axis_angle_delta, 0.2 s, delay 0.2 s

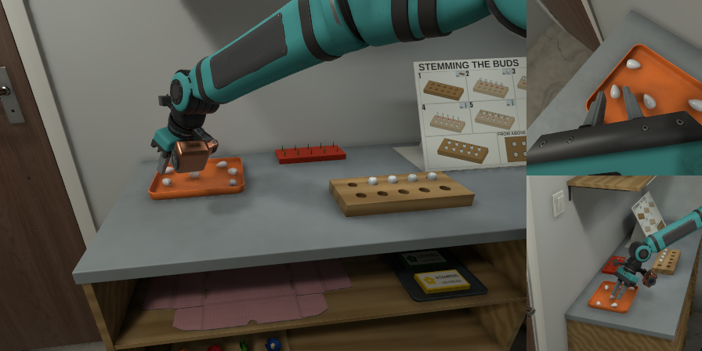R 849 337 854, 47 30 -83, 55 -84 0, 31. Camera 107 411 1155, 82 -37 -43, -42 -91 -3

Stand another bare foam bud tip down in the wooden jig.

position: 0.3 0.5 -0.8; rotation: 0.52 -0.61 -0.60 1.2
